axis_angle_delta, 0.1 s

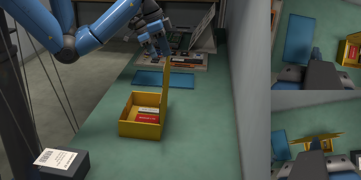R 592 -16 317, 37 0 -93, -1 -100 0, 0. L 505 296 184, 44 0 -90, 0 -100 0, 0. Base. Camera 669 -936 657, -18 86 -47, 98 20 -2

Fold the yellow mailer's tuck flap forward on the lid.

right position: -0.3 0.0 -0.9; rotation: 0.60 -0.80 -0.01 0.1
left position: 0.0 0.0 0.0; gripper: 0.0
base: 0.0 0.0 0.0
